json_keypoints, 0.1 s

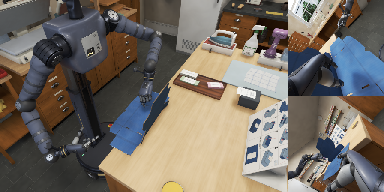R 269 -286 934, -2 99 16, 100 1 1, 71, tips 15 -12 123, 15 104 124, 6 44 74, -10 40 67, -22 39 59. L 435 47 980, 19 2 -98, -8 100 1, 29, tips 15 -15 128, 16 -75 128, 6 -44 70, -10 -40 63, -21 -39 57. Base. Camera 870 -669 1799, -39 62 -68, 85 52 -1
{"right": {"points": [270.8, -404.7, 914.3, 223.3, -286.9, 932.9, 314.5, -285.7, 934.3], "thumb": [14.9, -12.1, 123.0], "index": [15.3, 104.2, 124.2], "middle": [5.9, 43.9, 74.0], "ring": [-9.9, 40.0, 66.6], "little": [-21.7, 38.7, 59.4]}, "left": {"points": [411.4, 44.0, 1097.5, 432.7, 71.2, 980.1, 436.4, 22.4, 979.6], "thumb": [15.3, -15.4, 127.7], "index": [15.8, -75.0, 128.1], "middle": [6.0, -43.7, 70.1], "ring": [-9.9, -40.1, 63.0], "little": [-21.3, -39.2, 56.7]}, "base": [0.0, 0.0, 0.000]}

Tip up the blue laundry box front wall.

{"right": {"points": [245.3, -371.8, 876.6, 195.9, -256.9, 905.7, 287.1, -254.1, 906.4], "index": [15.2, 105.2, 123.9], "middle": [5.9, 43.6, 74.5], "ring": [-10.0, 40.0, 66.5], "little": [-21.5, 38.7, 59.2]}, "left": {"points": [425.5, 24.9, 1071.6, 445.8, 67.5, 954.2, 451.9, -12.6, 953.7], "thumb": [15.0, 5.3, 124.6], "index": [15.3, -98.0, 125.4], "middle": [6.0, -43.2, 73.8], "ring": [-9.8, -40.2, 65.8], "little": [-21.4, -39.1, 59.4]}, "base": [0.0, 0.0, 0.001]}
